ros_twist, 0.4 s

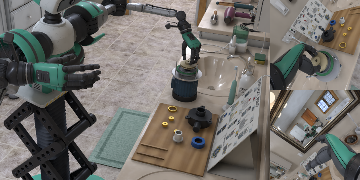R 426 -334 585, 31 95 -4, 95 -31 6, 96, tips 15 -12 123, 21 106 124, 4 106 125, -13 107 122, -28 104 102. L 401 571 213, -2 0 -100, -92 40 2, 40, tips 15 -20 124, 24 -75 126, 7 -74 125, -10 -40 65, -22 -40 58. Base. Camera 1016 -1106 1077, -41 75 -51, 87 50 4

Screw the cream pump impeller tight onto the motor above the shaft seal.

right_twist: {linear: {x: 0.000, y: 0.000, z: 0.000}, angular: {x: 0.00, y: 0.00, z: 0.00}}
right_gripper: {position: 0.096}
right_thumb: {thumb_x: 0.000, thumb_y: 0.000, thumb_z: 0.000}
right_index: {index_x: 0.000, index_y: 0.000, index_z: 0.000}
right_middle: {middle_x: 0.000, middle_y: 0.000, middle_z: 0.000}
right_ring: {ring_x: 0.000, ring_y: 0.000, ring_z: 0.000}
right_little: {little_x: 0.000, little_y: 0.000, little_z: 0.000}
left_twist: {linear: {x: 0.001, y: -0.001, z: 0.000}, angular: {x: 0.03, y: 0.00, z: 1.65}}
left_gripper: {position: 0.040}
left_thumb: {thumb_x: 0.000, thumb_y: 0.000, thumb_z: 0.000}
left_index: {index_x: 0.000, index_y: 0.000, index_z: 0.000}
left_middle: {middle_x: 0.000, middle_y: 0.000, middle_z: 0.000}
left_ring: {ring_x: 0.000, ring_y: 0.000, ring_z: 0.003}
left_little: {little_x: 0.002, little_y: 0.001, little_z: 0.002}
cmd_vel: {linear: {x: 0.000, y: 0.000}, angular: {z: 0.000}}
